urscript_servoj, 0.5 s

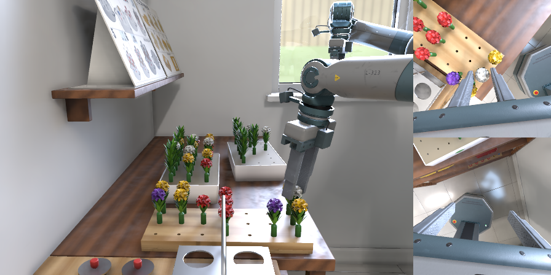R joints 107 28 -82 128 -69 93 -79, 412 -77 301, 0 0 -100, 0 -100 0, 128. L joints 110 102 -115 128 81 -77 10, 386 525 112, 19 -6 -98, -30 -95 0, 41. Torso joints 658. Base. Camera 201 1231 401, 49 -84 -23, -86 -50 -1
servoj([1.8688, 0.4929, -1.4364, 2.2352, -1.2002, 1.6226, -1.3724]) # right
rq_move(0) # right
servoj([1.9186, 1.7778, -2.0026, 2.2391, 1.4212, -1.3396, 0.1785]) # left
rq_move(174) # left
set_torso([0.658])
set_base([0.000, 0.000, 0.0000])

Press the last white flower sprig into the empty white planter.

servoj([1.9085, 1.7792, -2.0110, 2.2395, 1.4114, -1.3242, 0.1793]) # left
rq_move(209) # left
